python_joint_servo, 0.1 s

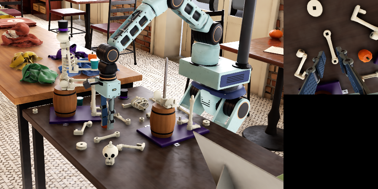R joints -14 54 -10 77 11 51 1, 622 81 74, -1 0 -100, 0 -100 0, 31. Torso joints 309. Base. Camera 1371 1295 741, -56 -75 -36, -81 59 4
arm.servo_j([-0.242, 0.937, -0.176, 1.336, 0.188, 0.891, 0.020])
arm.gripper.move(0.031)
torso.move(0.309)
base.move(0.000, 0.000, 0.000)

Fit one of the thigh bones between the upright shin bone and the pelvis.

arm.servo_j([-0.243, 0.942, -0.174, 1.343, 0.187, 0.875, 0.016])
